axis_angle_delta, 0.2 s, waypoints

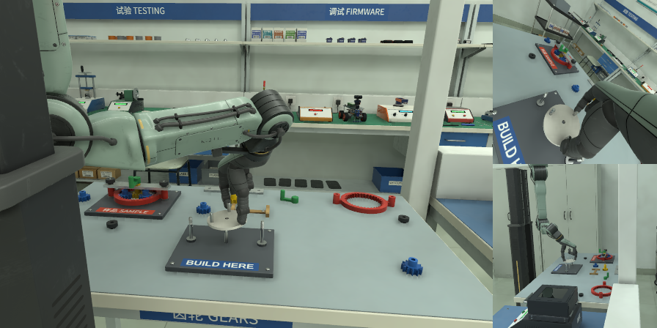R 357 -217 93, 0 -1 -100, 88 48 0, 43, tips 19 14 149, 19 98 150, 8 55 76, -14 52 67. Base. Camera -361 -301 415, 96 8 -29, 8 -100 2

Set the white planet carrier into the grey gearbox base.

position: 0.0 0.0 -0.8; rotation: 0.60 -0.19 0.78 0.4; gripper: 2.8; thumb: 0.0 1.2 -0.1; index: 0.1 -1.2 -0.1; middle: 0.0 -0.1 0.1; ring: 0.0 0.0 0.0
